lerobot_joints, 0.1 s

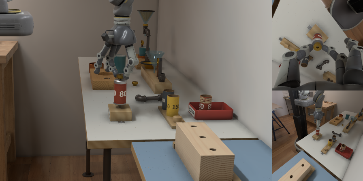R joints -5 44 -46 116 36 48 152, 466 -261 995, 0 0 -100, -55 84 0, 27, tips 0 -27 176, 30 94 176, 0 24 178, -30 94 176. Torso joints 905. Camera 56 -1859 1330, 28 93 -24, 96 -28 3
{"j1.pos": -4.6, "j2.pos": 44.2, "j3.pos": -45.5, "j4.pos": 115.5, "j5.pos": 36.3, "j6.pos": 48.1, "j7.pos": 152.0, "grip.pos": 18, "thumb_x.pos": 0.0, "thumb_y.pos": -26.8, "thumb_z.pos": 175.6, "index_x.pos": 30.3, "index_y.pos": 94.0, "index_z.pos": 175.9, "middle_x.pos": 0.0, "middle_y.pos": 23.8, "middle_z.pos": 178.4, "ring_x.pos": -30.3, "ring_y.pos": 94.5, "ring_z.pos": 176.3, "t1.pos": 905.1}

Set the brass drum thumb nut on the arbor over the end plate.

{"j1.pos": -0.6, "j2.pos": 41.6, "j3.pos": -40.3, "j4.pos": 115.5, "j5.pos": 31.7, "j6.pos": 45.0, "j7.pos": 134.6, "grip.pos": 23, "thumb_x.pos": 0.0, "thumb_y.pos": -31.8, "thumb_z.pos": 175.6, "index_x.pos": 30.3, "index_y.pos": 98.5, "index_z.pos": 173.9, "middle_x.pos": 0.0, "middle_y.pos": 28.8, "middle_z.pos": 178.4, "ring_x.pos": -30.3, "ring_y.pos": 98.8, "ring_z.pos": 174.4, "t1.pos": 905.0}
